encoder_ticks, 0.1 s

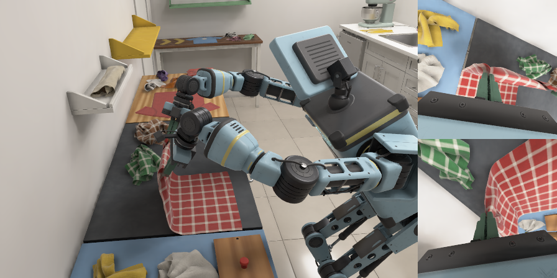R joints 141 19 -96 52 107 -68 141, 742 -117 1008, 40 35 -85, -90 35 -27, 2. L joints 132 22 -72 60 -102 82 -138, 737 152 1026, 47 -20 -86, 2 -97 24, 2. Torso joints 305. Base. Camera 646 1059 1600, -4 -88 -46, -100 7 -4
3647,2264,953,2645,3269,1277,3649,2,3548,2293,1226,2726,889,2981,478,2,305,0,0,2048

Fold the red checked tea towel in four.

3652,2277,954,2682,3285,1245,3700,0,3541,2322,1233,2778,918,3019,496,0,304,0,0,2048
